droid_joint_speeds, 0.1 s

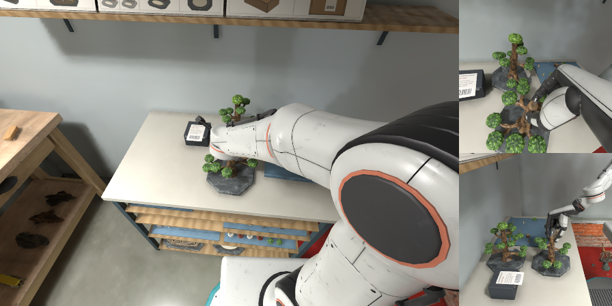R joints -29 1 133 -75 38 121, 557 165 175, 24 24 -94, 74 -67 2, 13, tips 22 42 177, 22 90 179, 9 64 89, -15 61 80, -31 59 72. Torso joints 573. Base. Camera 19 159 786, 65 2 -76, 3 -100 0

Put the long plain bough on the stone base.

[0.00, 0.00, 0.00, 0.00, 0.00, 0.00, 0.88, 0.000, -0.010, -0.001, -0.010, 0.023, 0.000, 0.000, -0.005, 0.030, 0.001, 0.005, 0.020, 0.002, -0.010, 0.021, 0.000, 0.000, 0.000, 0.00]
